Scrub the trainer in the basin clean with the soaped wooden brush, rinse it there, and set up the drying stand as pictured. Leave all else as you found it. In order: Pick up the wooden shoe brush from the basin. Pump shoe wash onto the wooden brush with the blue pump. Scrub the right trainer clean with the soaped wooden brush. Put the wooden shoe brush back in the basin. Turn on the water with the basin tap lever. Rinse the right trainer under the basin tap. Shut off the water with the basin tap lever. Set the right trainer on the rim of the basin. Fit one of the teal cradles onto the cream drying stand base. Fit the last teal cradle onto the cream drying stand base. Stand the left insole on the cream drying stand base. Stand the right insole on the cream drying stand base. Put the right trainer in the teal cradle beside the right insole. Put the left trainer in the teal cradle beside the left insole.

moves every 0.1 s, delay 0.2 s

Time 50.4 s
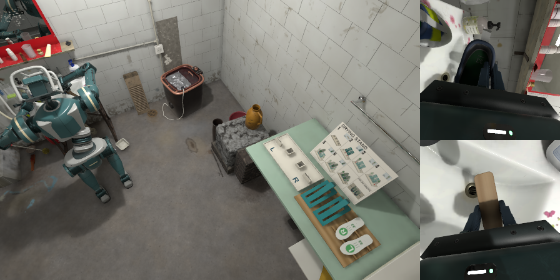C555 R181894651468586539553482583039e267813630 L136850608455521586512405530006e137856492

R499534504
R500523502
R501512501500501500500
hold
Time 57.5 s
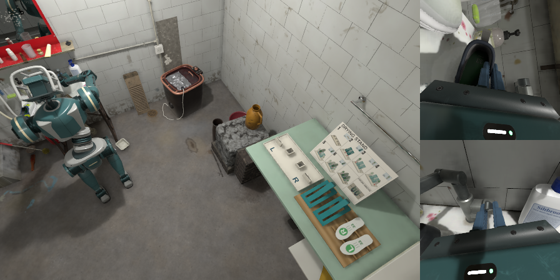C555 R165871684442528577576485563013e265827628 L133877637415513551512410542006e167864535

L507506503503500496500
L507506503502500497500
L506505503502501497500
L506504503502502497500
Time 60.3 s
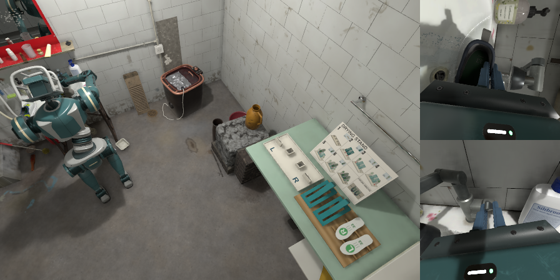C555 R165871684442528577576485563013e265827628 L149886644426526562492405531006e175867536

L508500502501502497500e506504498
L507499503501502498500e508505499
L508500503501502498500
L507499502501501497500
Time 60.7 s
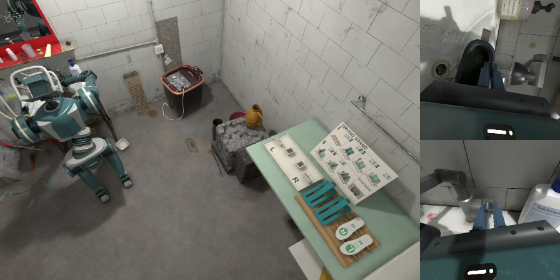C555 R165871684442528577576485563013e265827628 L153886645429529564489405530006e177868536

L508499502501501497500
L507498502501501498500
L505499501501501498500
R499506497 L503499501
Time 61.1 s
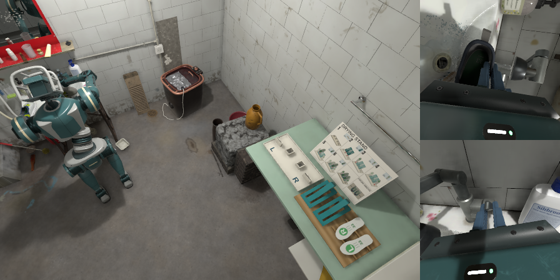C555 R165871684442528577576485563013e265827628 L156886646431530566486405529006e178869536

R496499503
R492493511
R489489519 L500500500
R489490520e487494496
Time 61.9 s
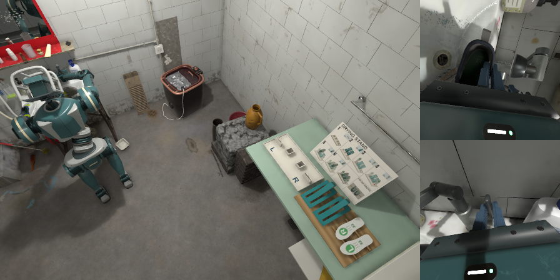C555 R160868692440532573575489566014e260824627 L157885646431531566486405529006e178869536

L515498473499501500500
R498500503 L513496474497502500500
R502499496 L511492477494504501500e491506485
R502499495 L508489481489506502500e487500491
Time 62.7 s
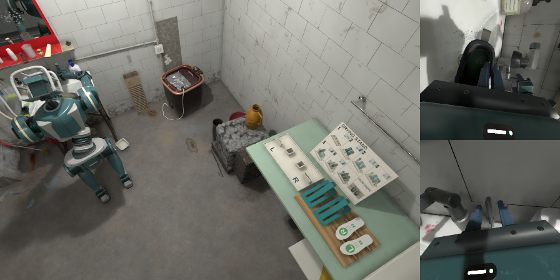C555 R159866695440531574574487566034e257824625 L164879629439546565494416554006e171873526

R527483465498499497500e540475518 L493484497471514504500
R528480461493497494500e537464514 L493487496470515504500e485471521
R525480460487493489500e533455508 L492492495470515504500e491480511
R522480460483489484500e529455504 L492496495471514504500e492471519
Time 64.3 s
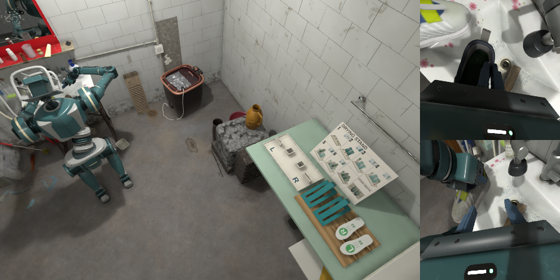C555 R191861633419552475475508597062e308821633 L157872624453585523540497592006e162848544

R501503496
hold
R500500500
hold
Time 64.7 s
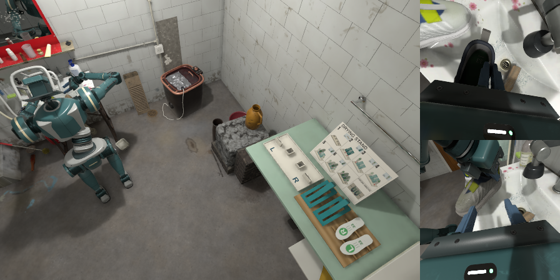C555 R194865628415541467464500593062e313832629 L157872625453585523540497592006e162848544

hold
B500500497
B500500487
B500500473
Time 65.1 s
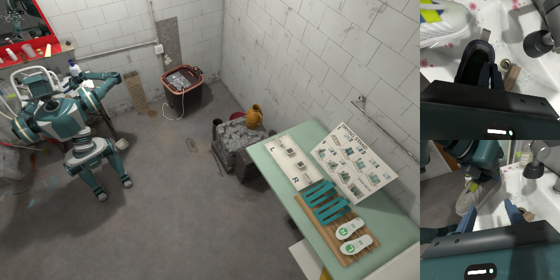C555 R194865629415541467464500593062e313832629 L157872625453585523540497592006e162848544

B500500459
B500500448
B500500438
B500500430
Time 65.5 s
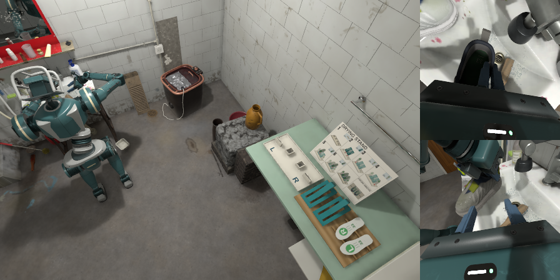C555 R204865634412541475473500596062e321832625 L168872633455585527548497588006e164848550

B500500425
B500500423
B500500425
L500499500500501500500 B500500428
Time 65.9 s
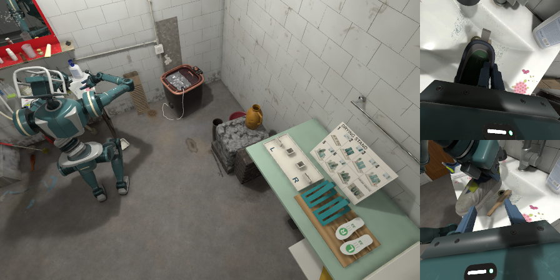C555 R234865642409541496496500600062e348832605 L198872650463585537567497574006e177848572

B500500435
B500500443
L500500499 B500500455
B500500468
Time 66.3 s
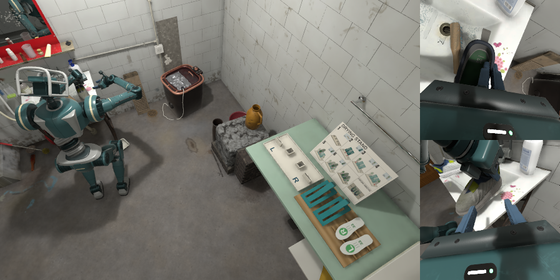C555 R260865644410541514515500599062e364832585 L226872658471585544581497559006e190848586

B500500482
hold
hold
hold
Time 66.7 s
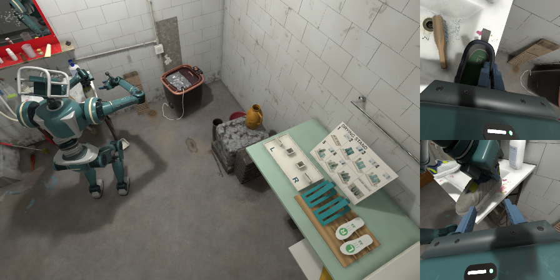C555 R268865643411541520522500598062e368832578 L236872660474585546584497554006e195848590

hold
hold
L492507509
L485514517499499500500
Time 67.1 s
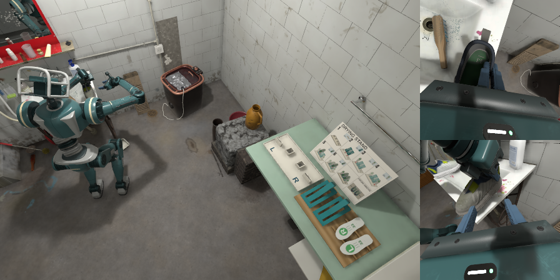C555 R268865643411541520521500598062e368832578 L235872660474585546584497554006e195848590

L483516517
L489514512
L495512506
L499510501
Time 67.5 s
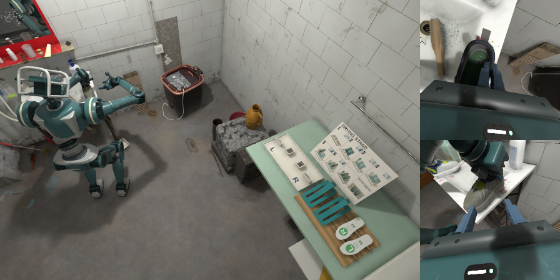C555 R268865643411541520521500598062e368832578 L230878666473585545584497555006e193849589

L501506499
L500503499
L500501500
hold
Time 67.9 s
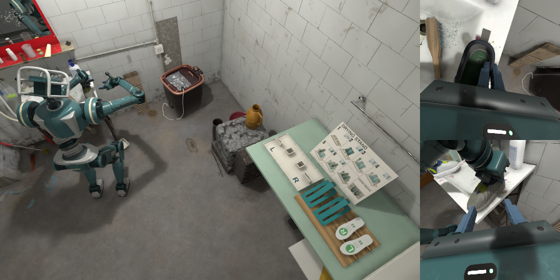C555 R268865643411541520521500598062e368832578 L229881667473585545584497555006e193850589

hold
hold
hold
hold
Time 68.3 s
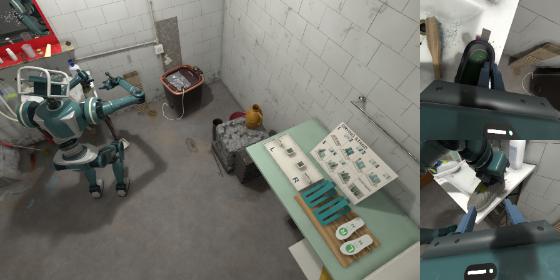C555 R268865643411541520521500598062e368832578 L229882667473585545584497555006e193850589

hold
hold
hold
hold
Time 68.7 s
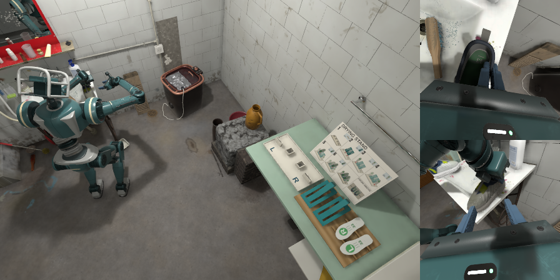C555 R268865643411541520521500598062e368832578 L229882667473585545584497555006e193850589

hold
hold
R522494485491502493500 L500500500
R545489472483505487500 L500502500500500500523
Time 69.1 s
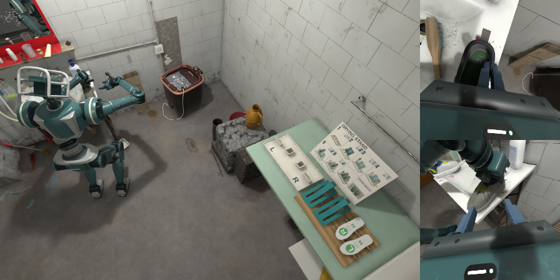C555 R268865643411541520521500598062e368832578 L229882667473585545584497555006e193850589

R559489472480511483500
R559495480479516481500
R557500493481522480500
R553503504485527480500
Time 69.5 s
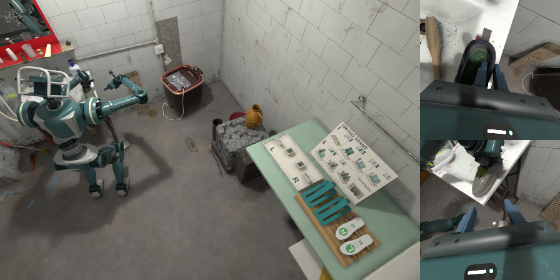C555 R289862633426565518537518591062e379819566 L229882667473585545584497555024e194850589

R548506512488530482500e505487493 L500502499
R544507518491533485500e501490499 L500499498
R540507522494534487500e498494504 L503485494
R536507523497535488500e495495508 L505468491
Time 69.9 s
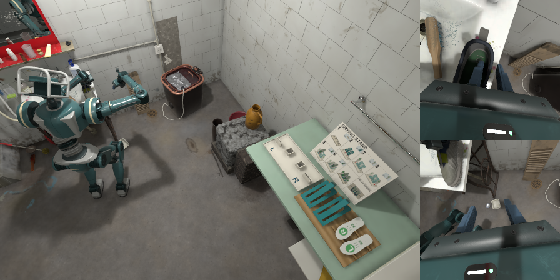C555 R308863636451583527571519568062e381815562 L229882667473585545584498555028e194850589

R533505524499536490500e495495510 L504455494
R531504524501536492500 L502451497500500500540
R530503523503536493500 L503455497500503500540
R527503520503534494500 L504465494500508500540
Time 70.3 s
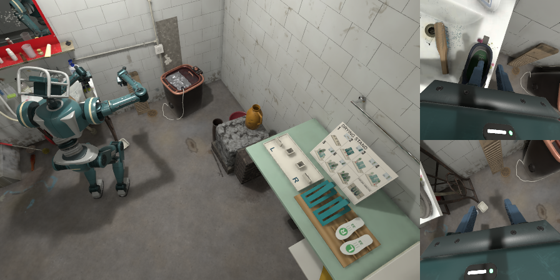C555 R323866646483590541597508523062e380812565 L231868664473585545584497555029e193847590

R516501512502522496500 L505484490499518501540
L508500487499528501540e476507495
L509510485499533501540
L509511485499534500540
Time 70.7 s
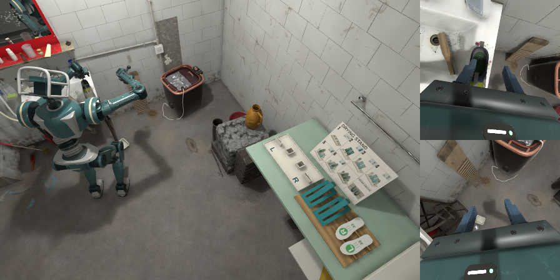C555 R331867653507589546599500485062e377812571 L233856661482585549592498538064e191842592

R500500500 L510511484498534500533
L510511484498533501500
L509511483499533501500
L508510484499531500500
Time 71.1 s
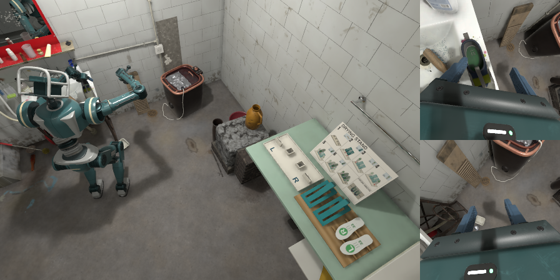C555 R331867653507588546599500485062e376812571 L237860654506586551599499489100e180847588

L505506490499520500500
hold
L501500499
L500500500500500500500
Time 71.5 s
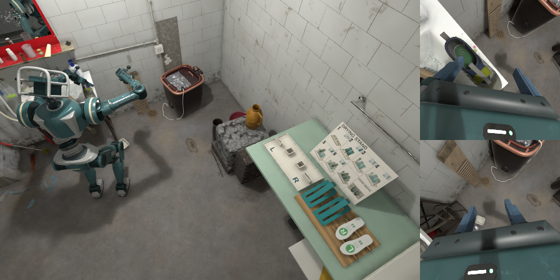C555 R331867653507588546599500485062e376812571 L240864649522586545589500455110e173850585

hold
hold
hold
R500497500 L500497500e499495501
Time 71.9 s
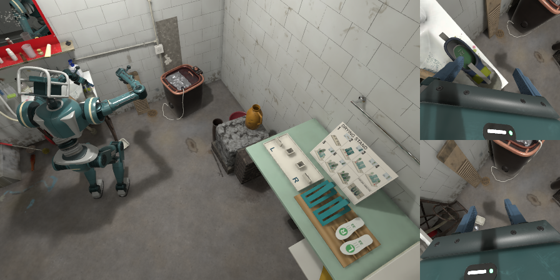C555 R331867653507588546599500485062e376812571 L240864649523587545589500455110e173850585

R500492500e500491500 L500492500e499490501
R500486500e500485500 L500486500e499485500
R500482500e500480500 L500481500e500481500
R500478500e500478500 L500477500e500478501
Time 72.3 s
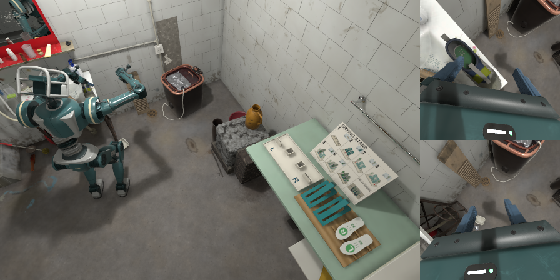C555 R331863653507588546599500485062e376809571 L240860649523587545589500455110e173846585

R500474500e500479499 L500474500e501477502
R500475500e500480499 L500476500e501478501
R500479500e500479499 L500478500e500479500
R500480500e500479500 L500480500e500479500
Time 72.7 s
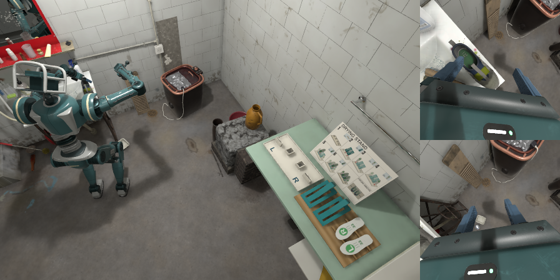C555 R331854653507588546599500485062e376802571 L240851649523586545589500455110e173839585

R500479500e500479500 L500479500e500479500
R500479500e500479500 L500480500e500479500
R500479500e500479500 L500479500e500479500
R500480500e500479500 L500480500e500480500
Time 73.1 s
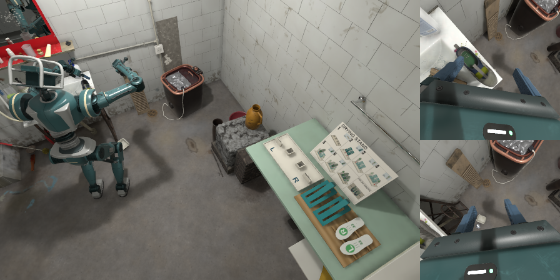C555 R331844653507588546599500485062e376791571 L240841649523586545589500455110e173828586

R500481500e500480500 L500481500e500481500
R500482500e500482500 L500482500e500482499
R500479500e500480500 L500479500e500479500
R500478500e500478500 L500478500e500478500
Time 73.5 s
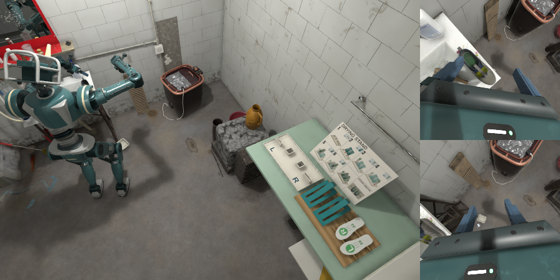C555 R331836653507588546599500485062e376782571 L240833649523587545589500455110e173819585

R500478500e500478500 L500478500e500478500
R500479500e500478500 L500479500e500479500
R500480500e500479500 L500480500e500480500
R500481500e500481500 L500481500e500481500
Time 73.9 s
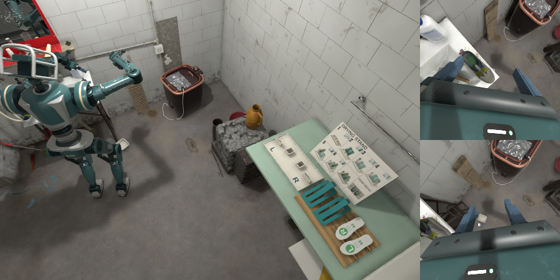C555 R331828653507588546599500485062e376775571 L240825649523587545589500455110e173812585

R500481500e500481500 L500482500e500481500
R500484500e500481500 L500484500e499482499
R500488500e500483500 L500488500e499484498
R500494500 L500494500
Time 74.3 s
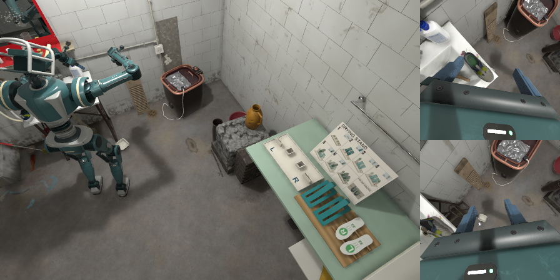C555 R331819653507588546599500485062e376765571 L240816649523587545589500455110e173802585

hold
R500501500
hold
hold
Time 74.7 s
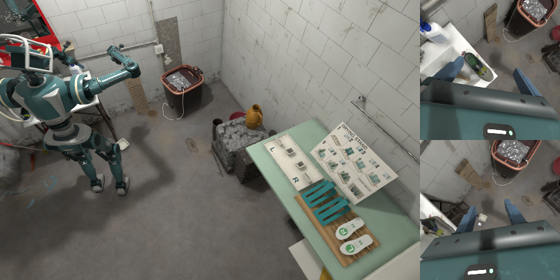C555 R331818653507588546599500485062e376763571 L240815649522587545589500455110e173800585

hold
Re501505500
Re501512499 Le500499500
Re500516499
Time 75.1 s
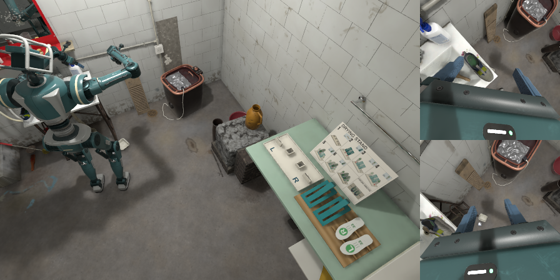C555 R331818653507588546599500485062e376763571 L240815649522587545589500455110e173800585

Re499518500
Re500519498
Re498518500
Re498519499
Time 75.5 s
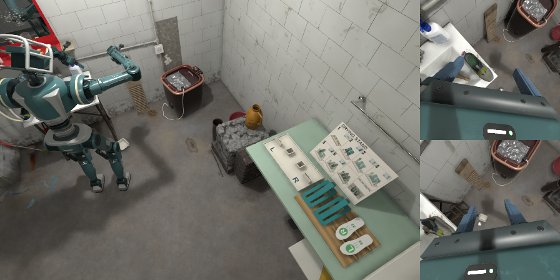C555 R331818653507589546599500485062e376769570 L240815649523587545589500455110e173800585

Re497519500
Re496520500
Re495521500
Re494522500
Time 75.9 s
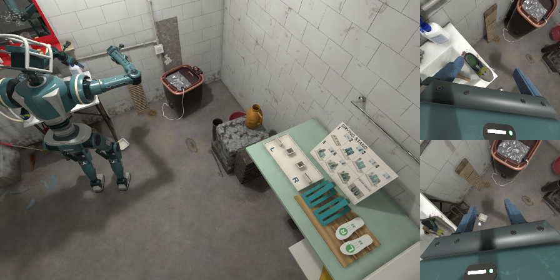C555 R331817653507588546599500485062e375779570 L240815649522587545589500455110e173800585

Re493523500
Re491524501
Re490524501
Re489523501
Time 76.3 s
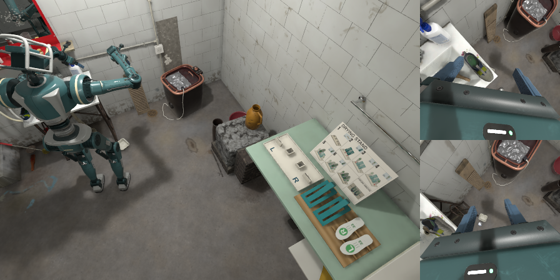C555 R331817653507588546599500485062e373786570 L240815649523587545589500455110e173800585

hold
R500500500
hold
R500500500
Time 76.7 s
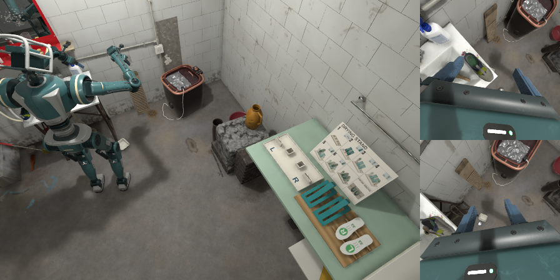C555 R331817653507588546599500485062e369794571 L240814649523587545589500455110e173800585

hold
hold
B498499501
B495496502
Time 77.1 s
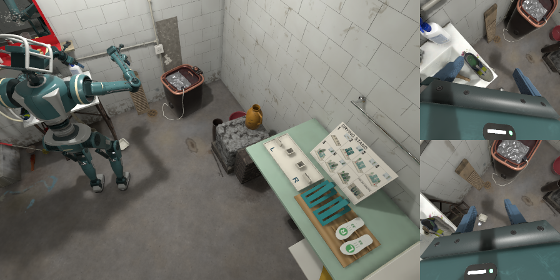C555 R331817653507588546599500485062e369794571 L240814649523587545589500455110e173800585

B491493502
B487490503
B484488504
B481485505
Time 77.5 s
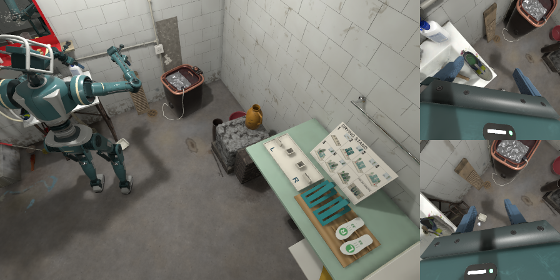C555 R333818651507588546599500486062e372794568 L242815646522587545590500455110e175800581

B477483505
B474480506
B471478507
B468475508
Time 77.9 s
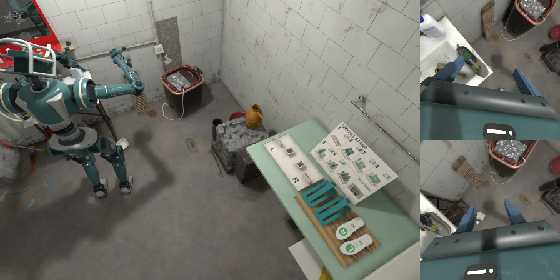C555 R338818644506588546599500487062e377794563 L247815638522587545590500457110e180800574

B465473508
B462471509
B460469509
B458468510
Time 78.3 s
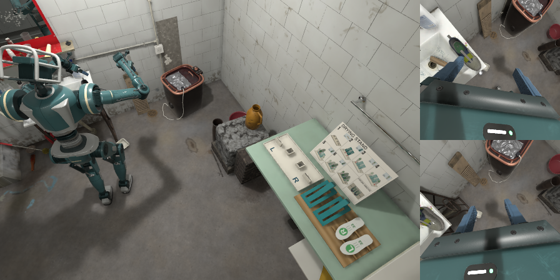C555 R348818631505588547599500490062e390794551 L257815623520587546591500459110e193800556

B456466511
B454464511
B452463511
B450462512
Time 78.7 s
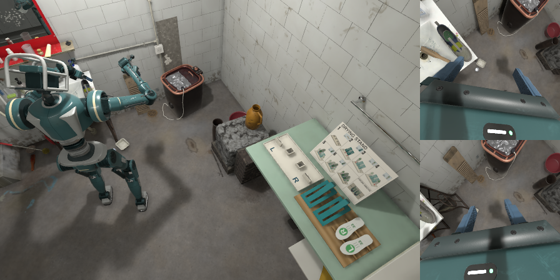C555 R358818619504588547600500492062e400794541 L267815608519587546592500462110e203800542

B449461513
B448459513
L500500500 B447459512
B446458513
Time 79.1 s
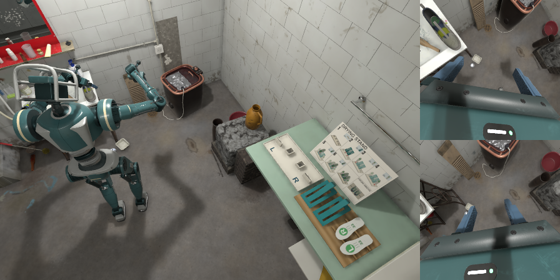C555 R372817603502588547600500496062e417794526 L282814588518586547594500465110e220800520

B446458513
B446458513
B446458513
B447458513
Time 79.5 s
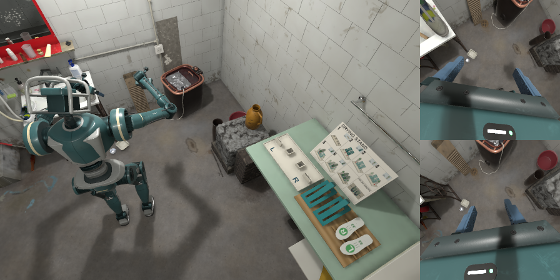C555 R390817584500588547600500500062e441794508 L301814566516586548595500469110e244800492

B447459513
B448460512
B449461512
B450461512
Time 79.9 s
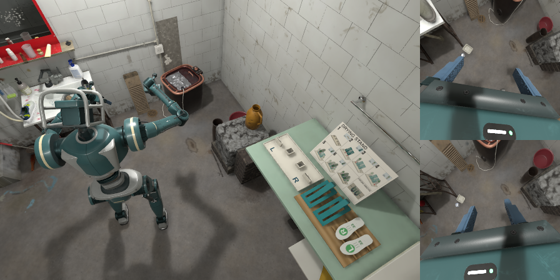C555 R407818568498588547600500504062e460794494 L318815546514587548596500472110e264800471

B451462512
B453464511
B455466511
B457467511
